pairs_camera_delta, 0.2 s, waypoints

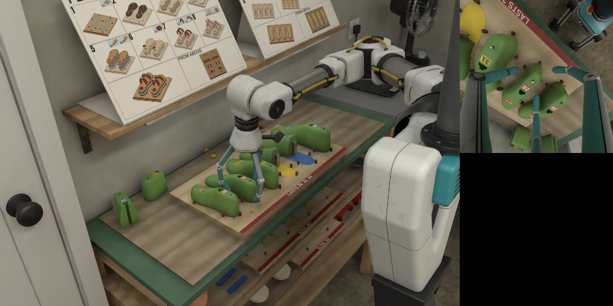R 45 99 1201, 1 82 57, -52 49 -70, 82, tips 0 -48 200, 40 24 200, -41 24 200. Base. Camera 785, -5 -85 -53

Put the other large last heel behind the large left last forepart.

position x=+2 y=-27 z=-29 rotation rx=+0.0 ry=-0.1 rz=-0.1 grip=+3 thumb thumb_x=+0 thumb_y=-2 thumb_z=+0 index index_x=+3 index_y=+2 index_z=+0 middle middle_x=-2 middle_y=+1 middle_z=+0 | base forward=+0 left=+0 turn_left=+0.0
